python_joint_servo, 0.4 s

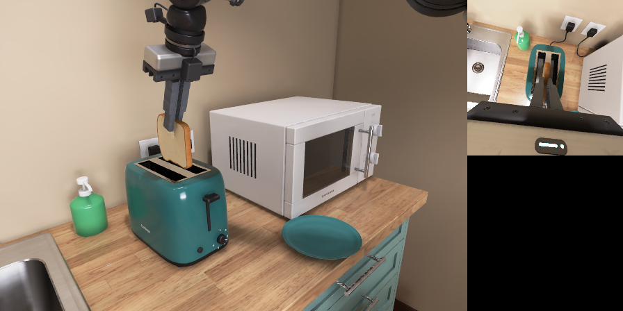R joints -7 44 27 53 -33 65 29, 723 194 307, 43 -3 -90, 4 -100 5, 8. Torso joints 281. Camera 153 505 443, 73 -61 -32, -65 -76 -3
arm.servo_j([-0.114, 0.768, 0.475, 0.919, -0.574, 1.143, 0.499])
arm.gripper.move(0.008)
torso.move(0.281)

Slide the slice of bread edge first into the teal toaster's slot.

arm.servo_j([-0.164, 0.878, 0.465, 0.719, -0.587, 1.191, 0.445])
arm.gripper.move(0.009)
